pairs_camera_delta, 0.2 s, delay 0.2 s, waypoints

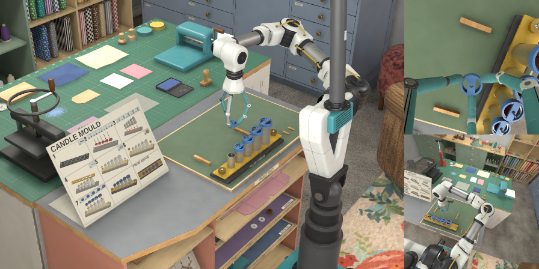R 118 -47 2412, 0 83 56, 64 43 -64, 33, tips 0 -23 199, 19 11 199, -20 12 199. Base. Camera 2275, 1 -83 -55

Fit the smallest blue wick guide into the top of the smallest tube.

position x=-7 y=+24 z=-71 rotation rx=-0.6 ry=+5.8 rz=+3.8 grip=-15 thumb thumb_x=+0 thumb_y=+6 thumb_z=-1 index index_x=-9 index_y=-5 index_z=-2 middle middle_x=+9 middle_y=-5 middle_z=-2 | base forward=+1 left=+0 turn_left=+0.0
